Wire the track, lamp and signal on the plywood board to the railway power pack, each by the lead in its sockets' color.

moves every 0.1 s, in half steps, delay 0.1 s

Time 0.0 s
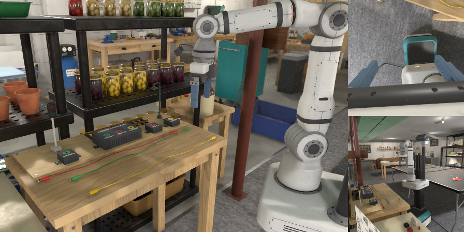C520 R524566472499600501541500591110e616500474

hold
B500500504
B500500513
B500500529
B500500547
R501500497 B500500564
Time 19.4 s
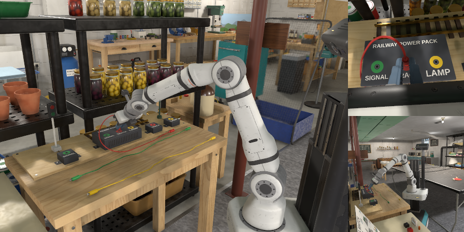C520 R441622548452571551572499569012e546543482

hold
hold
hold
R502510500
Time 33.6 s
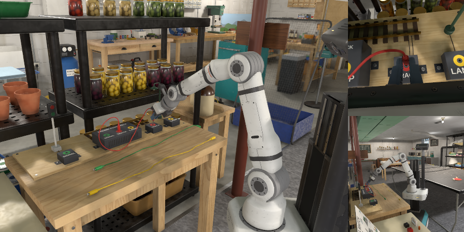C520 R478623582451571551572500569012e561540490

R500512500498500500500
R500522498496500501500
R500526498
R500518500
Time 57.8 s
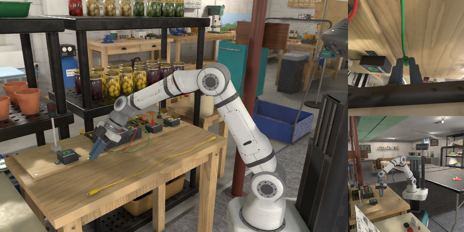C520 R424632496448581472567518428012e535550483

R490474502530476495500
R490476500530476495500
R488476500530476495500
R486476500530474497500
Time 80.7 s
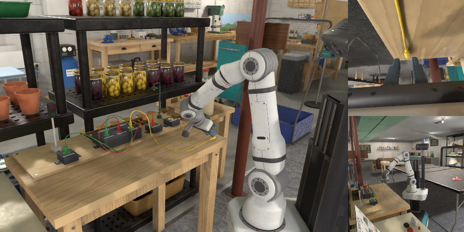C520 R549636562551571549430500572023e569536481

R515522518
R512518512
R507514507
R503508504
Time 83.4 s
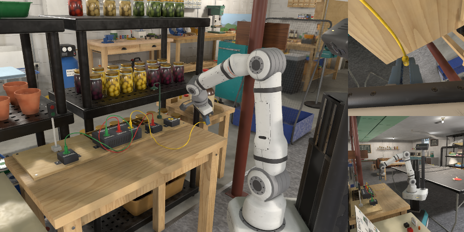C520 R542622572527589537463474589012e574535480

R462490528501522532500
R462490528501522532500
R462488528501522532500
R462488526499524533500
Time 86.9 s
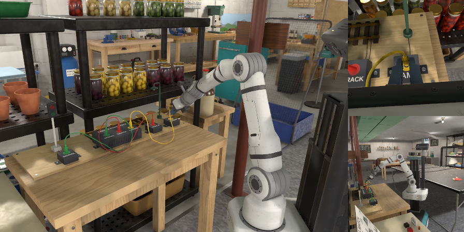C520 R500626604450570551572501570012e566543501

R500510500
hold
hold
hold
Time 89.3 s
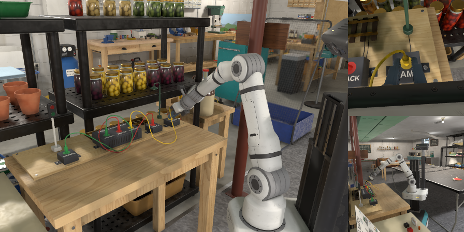C520 R500629603450570551572501569029e566543502

hold
hold
R502496500
R512480488
R526462474
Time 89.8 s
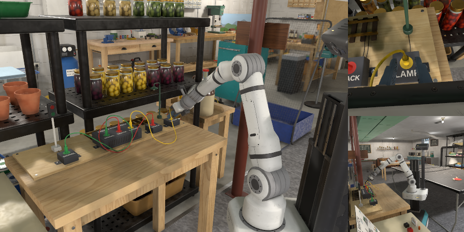C520 R501628603450570551572501569034e567542500

R540440459
R549428452
R549420452
R546424456
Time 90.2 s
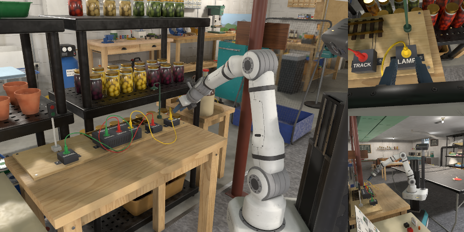C520 R509616594450570551572501569034e573538490

R537434464
R530442471
R521456478
R514468486
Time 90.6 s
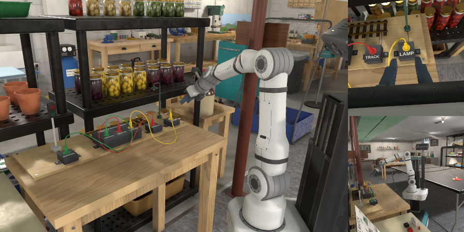C520 R517601587450570551572501569034e581534476

R507484493
hold
R500500500
hold
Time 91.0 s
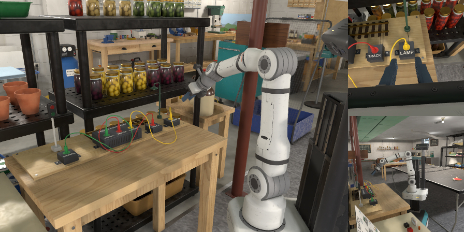C520 R517599586450570551572501569034e581534474

hold
hold
hold
hold
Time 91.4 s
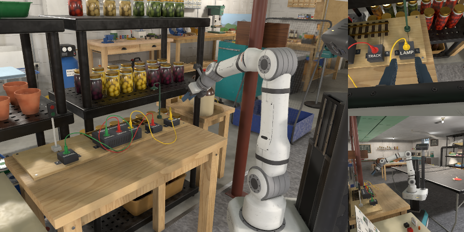C520 R517599586450570551572501569034e581534474

hold
hold
hold
hold
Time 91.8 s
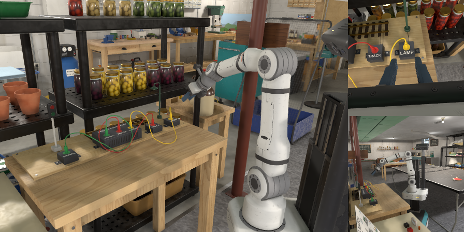C520 R517599586450570551572501569034e581534474

done
